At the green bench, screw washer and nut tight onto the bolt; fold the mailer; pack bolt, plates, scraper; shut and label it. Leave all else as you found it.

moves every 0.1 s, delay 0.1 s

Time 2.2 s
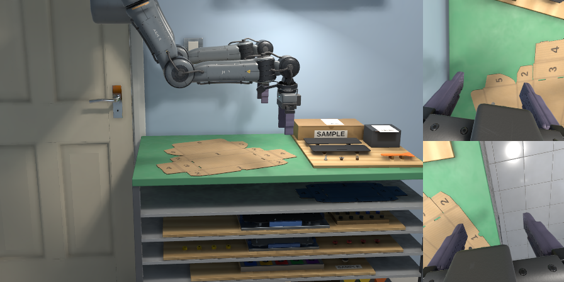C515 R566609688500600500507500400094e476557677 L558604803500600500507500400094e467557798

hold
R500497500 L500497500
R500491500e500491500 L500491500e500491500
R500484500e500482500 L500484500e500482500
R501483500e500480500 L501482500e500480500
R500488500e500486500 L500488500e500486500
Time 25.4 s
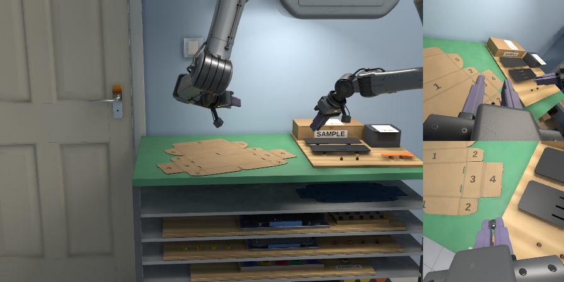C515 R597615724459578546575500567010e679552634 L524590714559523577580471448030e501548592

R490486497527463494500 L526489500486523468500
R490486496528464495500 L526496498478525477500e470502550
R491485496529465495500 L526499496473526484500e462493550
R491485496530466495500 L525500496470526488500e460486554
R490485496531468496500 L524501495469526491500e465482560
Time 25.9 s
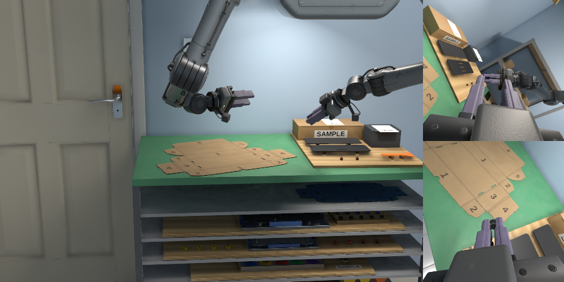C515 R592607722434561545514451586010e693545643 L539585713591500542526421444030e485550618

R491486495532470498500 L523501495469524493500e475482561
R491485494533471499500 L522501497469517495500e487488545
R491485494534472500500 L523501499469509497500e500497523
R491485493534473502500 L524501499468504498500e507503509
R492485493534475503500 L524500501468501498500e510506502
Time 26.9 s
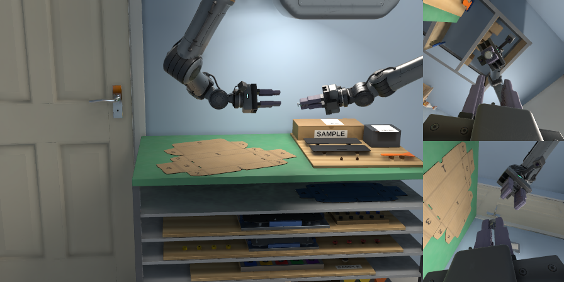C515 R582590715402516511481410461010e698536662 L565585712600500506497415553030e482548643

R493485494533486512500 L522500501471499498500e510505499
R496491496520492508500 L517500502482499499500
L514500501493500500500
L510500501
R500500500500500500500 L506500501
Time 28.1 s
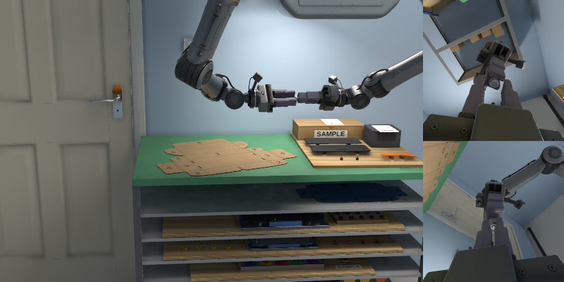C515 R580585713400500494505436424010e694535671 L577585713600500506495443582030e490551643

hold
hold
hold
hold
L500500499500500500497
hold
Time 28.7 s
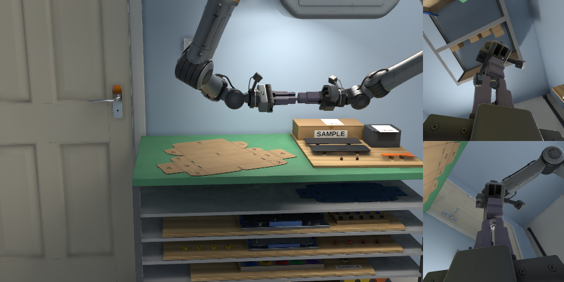C515 R580585713400500494505435424010e694535671 L577585713600500506495443582012e490551643

hold
R499499501478500499500 L500501500523501502500
R499499501455500497500 L500501500545501503500
R499499501447500497500 L500501499553500504500
R500500500446500497500 L500501499553500504500
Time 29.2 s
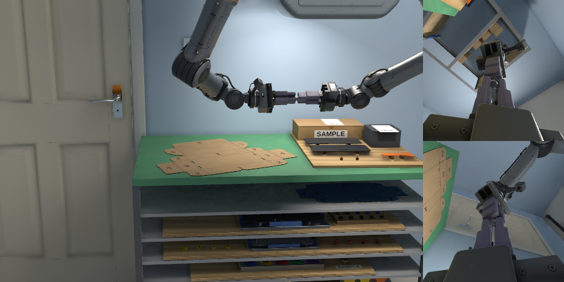C515 R579585713400500494503409458010e693536670 L577585713600500506496414550012e488550644

R500499500446500497500 L500501499553500504500
R499499501447501496500 L500500500554500504500
R499500500447500496500 L500500500553500504500
R500500500447500497500 L500501499553501504500
R500499500447501497500 L500500500553501504500
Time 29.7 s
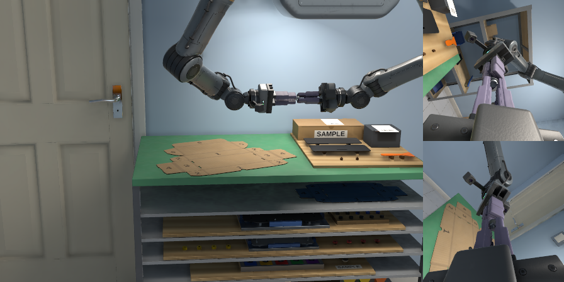C515 R579585713400500493496417555010e690541665 L577585713600500507503412453012e481546646

R500500500446501497500 L500500500553500504500
R499500500446500497500 L500500499553500503500
R499500501447500496500 L500500499553500503500
R500500501448500496500 L501500500553500504500
R500500501447500497500 L501500499553501504500
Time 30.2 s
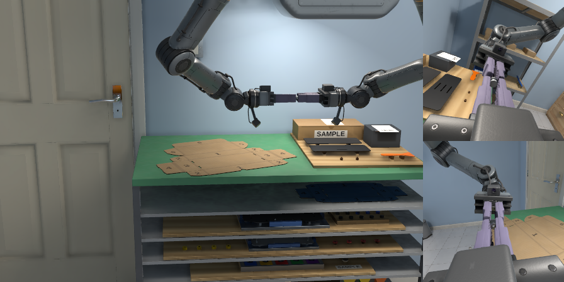C515 R579585713400500494494504600010e685546660 L577585713600500507507494400012e475542650

R500500502447501497500 L500500499553501504500
R499500502447501496500 L500500499553501504500
R500500502447500496500 L501500498553501503500
R500500502447500497500 L501500498553501503500
R500500503447501496500 L501500498553500504500
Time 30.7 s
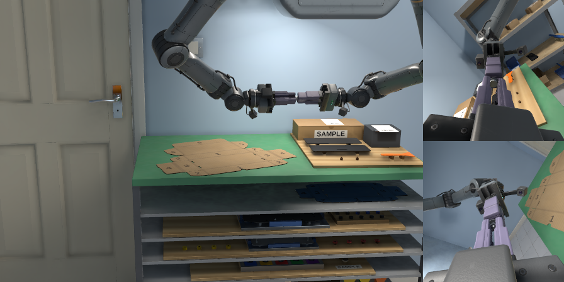C515 R579585712400500493496587549010e678550657 L577585713600500507504582443012e471537655

R499500502447501496500 L500500497553500504500
R499500501447501497500e493504496 L500501498553501504500
R499499502447501497500e499501499 L500501499553501504500e496490514
R500499502447500496500 L501500500553501504500
R500499501447500496500e500500500 L501500499553500504500
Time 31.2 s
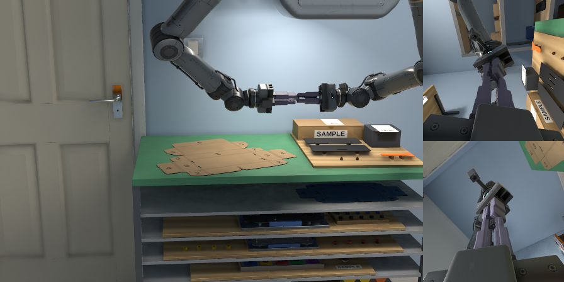C515 R579585713400500494503588452010e674552655 L578585713600500506497592540012e468532660

R500500501447501497500 L500501499553500503500
R500500501451501497500 L501500499549501503500
R500500501469501498500 L500500499530501502500
L500500499511501501500
hold
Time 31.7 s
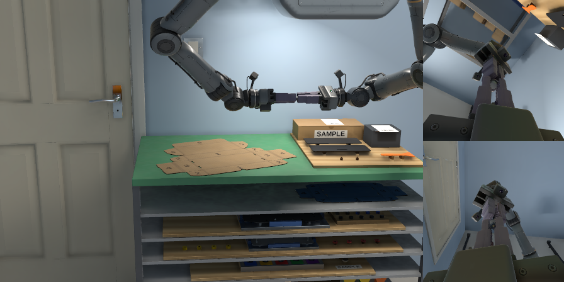C515 R579585713400500494506528404010e671554654 L577585713600500506494537593012e468528664

L501500499499500500500
hold
L500500499499500500510
L500500499499501500508
hold
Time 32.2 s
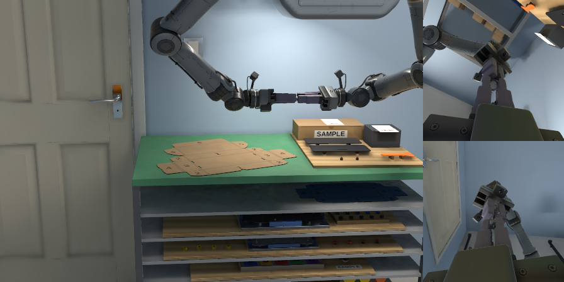C515 R579585713400500494506528404010e671554654 L578585713600500507494536593012e467528664

hold
R500500500
hold
R499500500504500500500 L501500501496500500500
R499500500522500502500 L501500501478499498500
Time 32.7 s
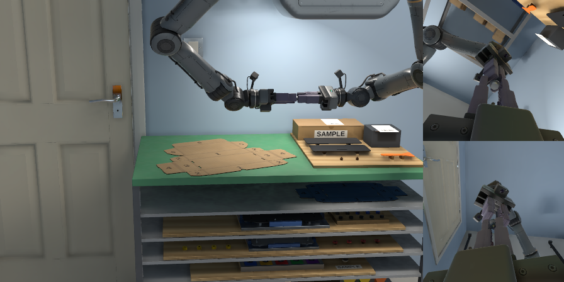C515 R579585713400500494505529405010e671554653 L578585712600500506495538592020e468528665

R500500500542500503500 L500500500458499497500
R501500500552500503500 L500500500448500496500
R500500500553500503500 L500499500447500496500
R500500500553500504500e515492507 L500499500447500497500
R500500499553500504500 L500500500447500497500
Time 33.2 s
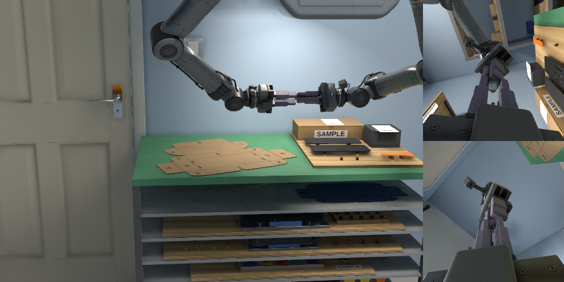C515 R579585713400500494502590457010e676552655 L578585713600500506498594534020e468532660

R501500500553500503500 L501500500447500496500
R500500500553500503500 L500500500447500496500
R500500500553500503500 L499500500447500497500
R500500500553500504500 L500500500447500497500
R500500500553500504500 L501500500447500496500
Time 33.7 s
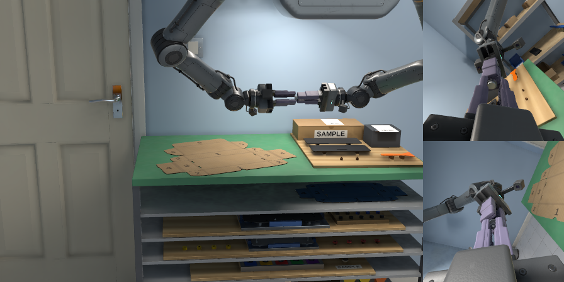C515 R579585713400500494497584555010e683547659 L577585713600500506504578438020e470536655

R500500500553500503500 L501500500447500496500
R500500500553500503500 L500500500447500497500
R501500500553500504500 L500500500447500497500
R500500500553500504500 L500500500447500496500
R500500500553501504500 L500500500447500496500
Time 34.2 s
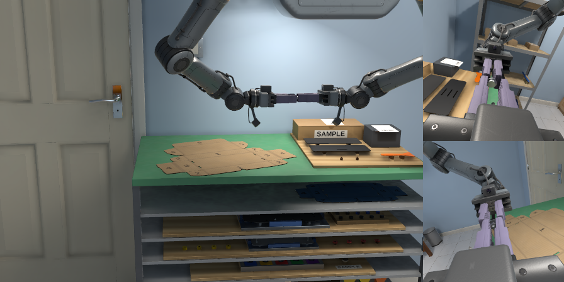C515 R579585713400500494494497600010e688543664 L578585713600500507507488401020e475541651

R500500500553501503500 L500500500447500497500
R500500500553500503500 L500500500447500497500
R500500500553500503500 L500500501447500496500
R500500501553500504500 L500500501447500496500
R500500500553500504500 L501500500448500496500
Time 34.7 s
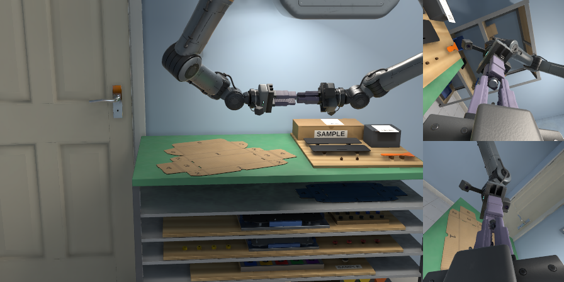C515 R579585713400500494497413550010e692538668 L578585713600500507503409458020e480546647

R500500500553500504500 L500499500448500496500
R501500500553500503500 L500500500447500497500e509506497
R500500501553501503500 L500500500446500497500
R500500500553500504500 L501500500447500496500
R500500499549500504500 L500500499451500496500
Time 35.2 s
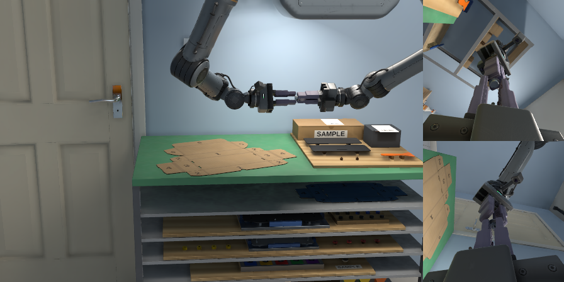C515 R579585713400500494503412453010e695533673 L578585713600500507497417555020e486550644

R500500500530500502500 L500500500469500498500
R500500500510500501500
hold
R500500500500500500500
L500500500500500500500
hold
L500500500500500500490
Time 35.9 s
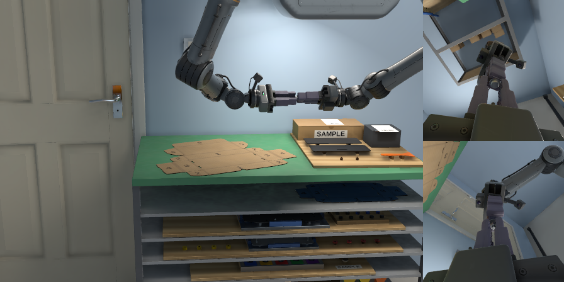C515 R579585713400500494505435424010e695532676 L578585713600500506495443582020e490552643

hold
hold
hold
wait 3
L500500499500500500497
hold
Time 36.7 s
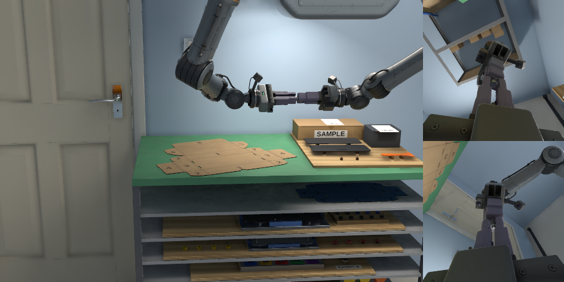C515 R579585713400500494505435424010e695532676 L578585713600500507495443582012e490552643

hold
R500499501481500499500 L500501499522501502500
R500499501461500497500 L500501499545501503500
R499499501454501497500 L500501499553500503500
R500500501454501497500 L500501499553500504500
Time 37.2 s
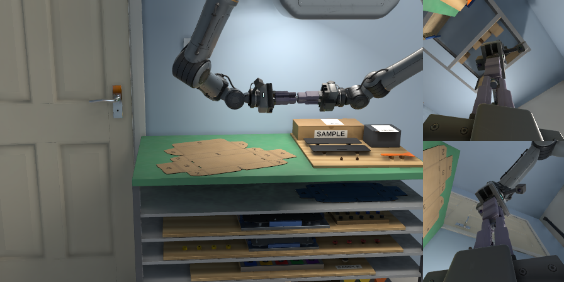C515 R579585713400500493503412453010e695533675 L578585713600500507496414550012e488550644

R500500501454500497500 L500501499553500504500
R499499501454500497500 L500500500553501504500
R500499501454501497500 L500500499553501504500
R500500500454501497500 L500501499553500504500
R500500501454500497500 L500501499553500504500
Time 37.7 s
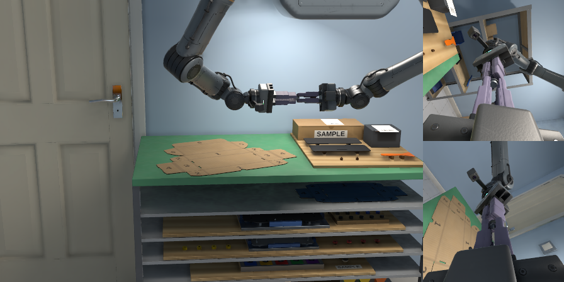C515 R579585713400500494498405530010e693537670 L578585713600500506502407462012e481547647

R500500501454500497500 L500500499553500504500
R500499501455501497500 L500500499553500504500
R500500501455501497500 L500501498553501504500e488489509
R500500501454500497500 L500501499552501504500
R500499502454500497500 L500500500552500504500
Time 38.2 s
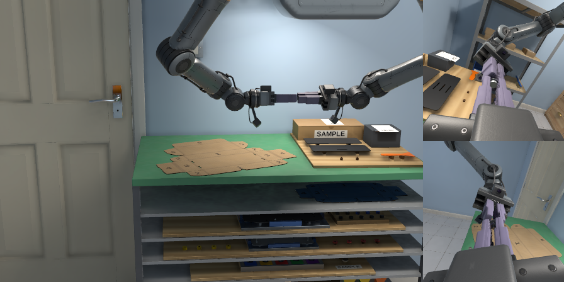C515 R579585712400500494494470595010e690541665 L578585713600500506506493400012e476542650

R500500501454501497500 L500500499553500504500
R500500501454501497500 L500501498553501504500
R500500502454500497500 L500500498553501504500
R500499502455500497500 L500500499553501504500
R500499502455501497500 L500500498553501504500
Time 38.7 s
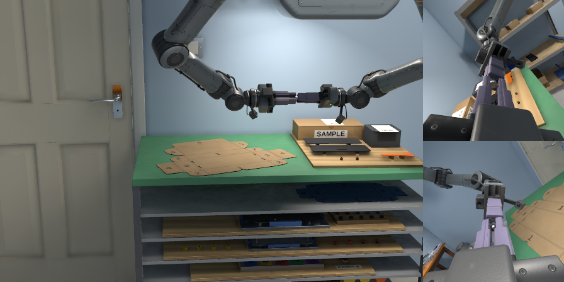C515 R579585713400500493494555583010e686545661 L578585713600500507504581441012e471537655

R500500501454501497500e493505494 L500501498552501504500
R500500502454501497500 L500501498553501503500
R500499503454500497500 L501501499553501503500
R500500502454500497500 L500501498553500504500
R500499502455501497500 L500501498553500504500
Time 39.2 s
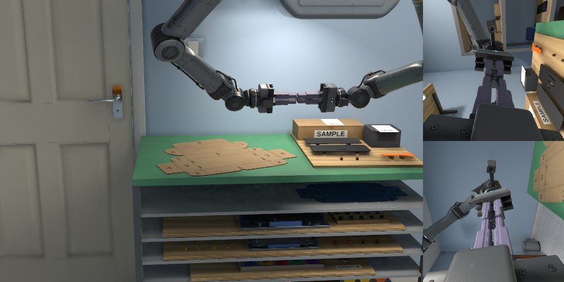C515 R579585713400500493499599511010e682548658 L578585713600500507498593537012e469533660

R500499501455501497500 L500501498552501504500
R500499502454501497500 L500501498552501504500
R499499502454501498500 L500501499553501504500
R500499502458501498500 L500501498549501504500
R500499501474501499500 L500501498530501502500
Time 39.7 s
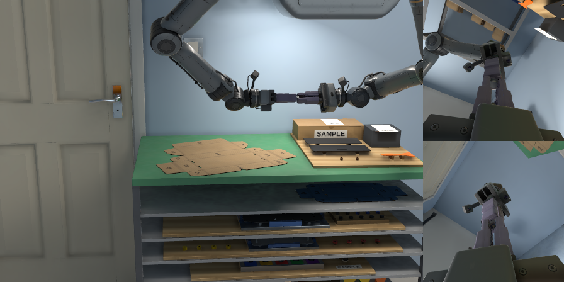C515 R579585713400500494504572431009e675552655 L578585713600500507493518598012e468528665

R500499502491501500500 L500501499510501501500
hold
hold
L500501499499500500508
hold
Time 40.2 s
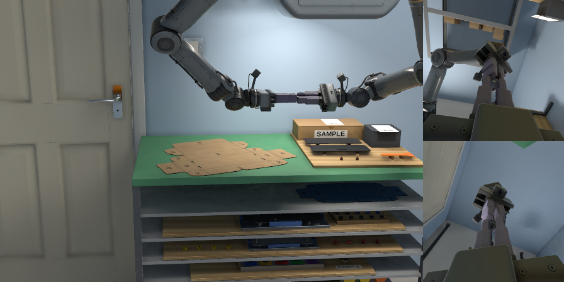C515 R579585713400500494505560421009e674553654 L578585713600500506494500600012e468527666

hold
hold
R500500500504500500500 L500500500496500500500
R500500499520500501500 L500500500478500498500
R500500500537500503500 L500500500458500497500
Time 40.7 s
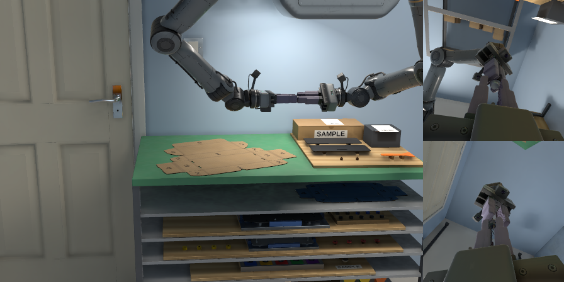C515 R579585713400500494504566425009e674552655 L578585713600500507493508599020e468527666

R500500500544500503500 L501500500449500497500
R500500500545500503500 L500499500448500497500
R500500499546500503500 L500499500447500496500
R500500500546500503500 L500500500447500496500
R500500500546500503500 L501500500447500496500
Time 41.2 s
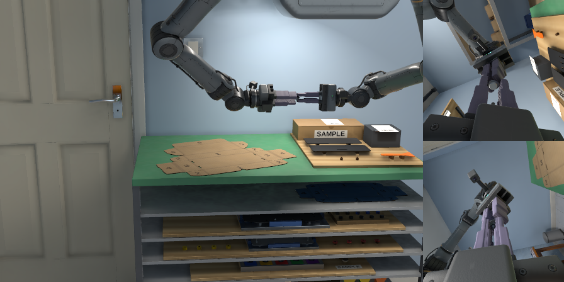C515 R579585713400500494500600491009e679550657 L578585713600500506496581558020e468531661

R500500500546500503500 L500500500447500497500
R500500500545500503500 L500500500448500497500
R500500500546501503500 L500500500448500497500
R500500500546501503500 L500500500447500497500
R500501500545500503500 L500500500447500496500
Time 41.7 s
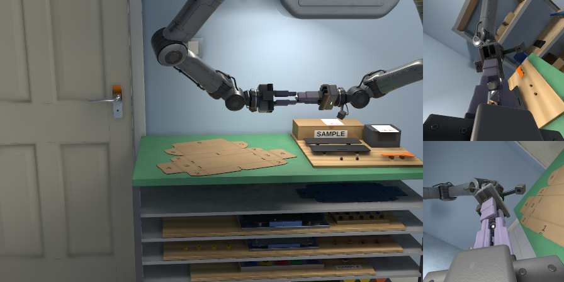C515 R579585713400500494495564577009e684546660 L578585713600500506503588453020e470536656

R500500500545500503500 L500500501448500496500
R500500500546500503500 L500500500448500497500e505506494
R500500500546500503500 L501500500447500497500
R500500500546501503500 L500500501447500497500
R500500500546501503500 L500500500447500496500
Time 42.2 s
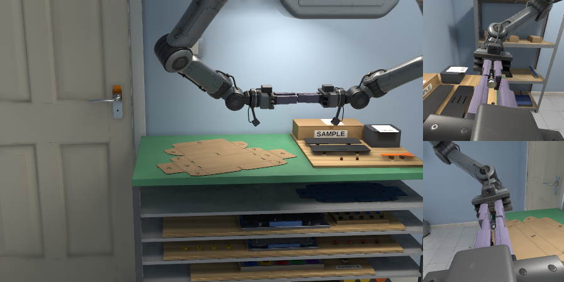C515 R579585713400500494494482598009e689542664 L578585713600500506506507400020e474540652

R500500500545500503500 L500500499447500496500
R501500501546500503500 L500500500447500497500
R500500500546500503500 L501500501448500497500
R500500499545500503500 L500500500448500497500
R500500500545501503500 L500500499447500496500
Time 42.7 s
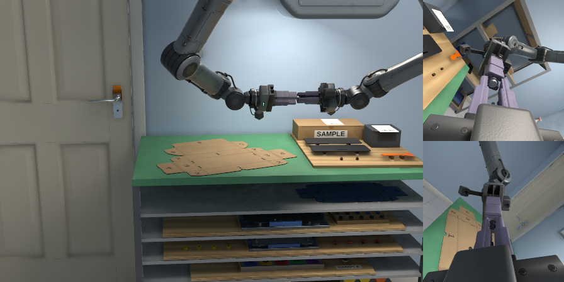C515 R579585713400500494497413549010e692538668 L578585713600500506504419441020e479545648

R500500500546501503500 L500500500447500496500
R500500500546500503500 L500500500447500496500
R500500500546500503500 L500499501448500497500
R500500500546500503500 L501500500448500497500
R500500500546500503500 L501500500447500496500
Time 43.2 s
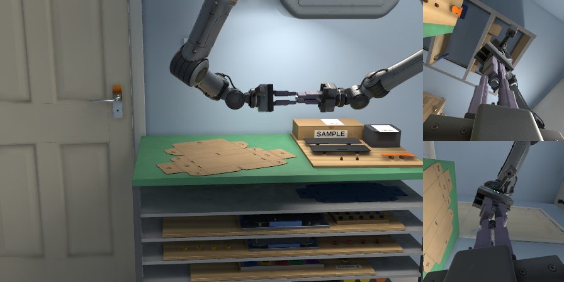C515 R579585713400500494503407464010e694534673 L578585713600500506498407537020e486549645

R500500500542500503500 L500500500451500496500
R500500500526500502500 L500500500470500498500
L500500500489500500500
R500500500501500500500
R500500500
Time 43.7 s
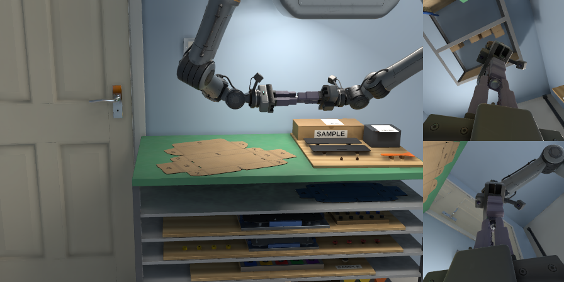C515 R579585713400500494505435424010e695532676 L578585713600500506495443582020e491552643

hold
L500500500501500500490
hold
hold
hold
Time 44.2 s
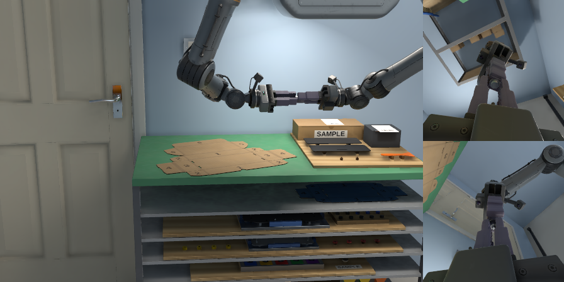C515 R579585713400500494505435424010e695532676 L578585713600500506495443582019e491552643

hold
hold
L500500499500500500497
hold
hold
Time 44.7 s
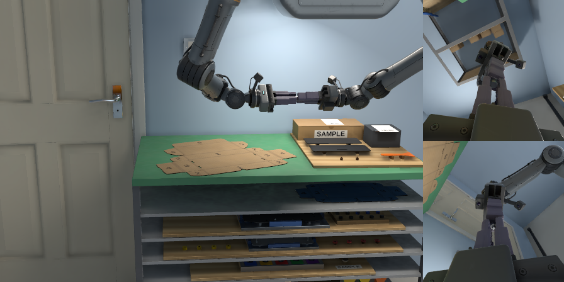C515 R579585713400500493505435424010e695532676 L578585713600500507494442582012e491552643

R500500501481501499495 L500501499522501501494e491496503
R500500501461501497500 L500501499544501503494
R500499501454500497500 L499500499552500504494
R500499501454500497500 L500500499553500504500
R500500501454501497500 L500501499554500504500
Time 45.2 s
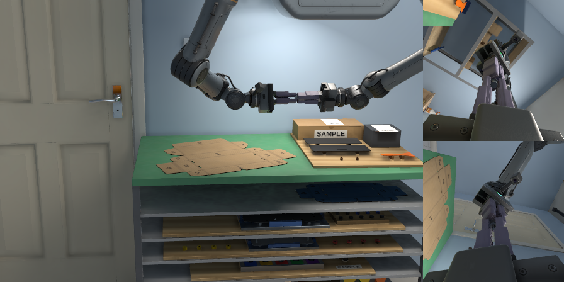C515 R579585713400500493502405469009e694534674 L578585713600500507498405532012e487550644

R500500501454501497500 L500501499554501504500
R500500501454500497500 L500501499553501504500
R500499501454500497500 L500500500553500504500
R500499501454501497500 L500500499553500504500
R500500500454501497500 L500501499554500504500
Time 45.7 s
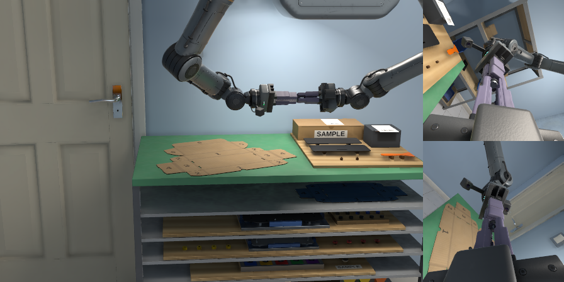C515 R579585713400500493497416553009e693538669 L578585713600500507504422437012e480546647

R500500501454500497500 L499500499554501504500
R500500501454500497500 L499500499553500504500
R500500501455500496500e496505494 L499500499553500504500
R500500501454501496500 L500501498553501504500
R501500502454501497500 L500500500553501504500
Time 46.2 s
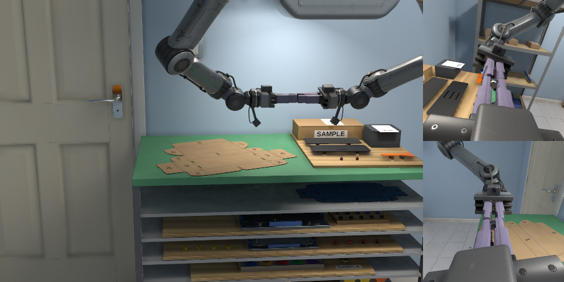C515 R579585712400500493493487599009e690542665 L578585713600500507507513401012e475541651

R500500502455501497500 L500500499553500503500
R500500502454501497500 L499500498553500503500
R500500501454501497500 L500501498553501504500
R500499502454501497500 L500500498553501504500
R500499502454500497500 L500500498554501504500
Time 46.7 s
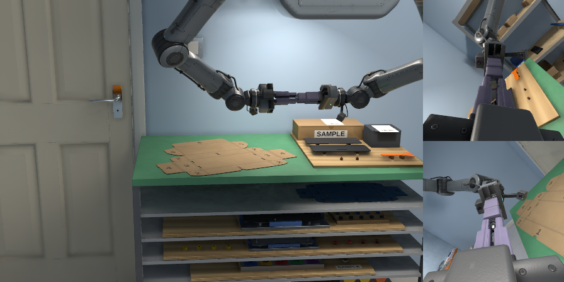C515 R579585712400500494496568573009e686546661 L578585713600500507503591458012e471537655

R500500502454500498500 L500501498554501504500
R500499501454501497500 L500501499554500504500
R500499500454501497500 L499501499554500503500e496489512
R500500500454500497500 L499501500553500504500
R500500500453500498500 L499500501553500504500
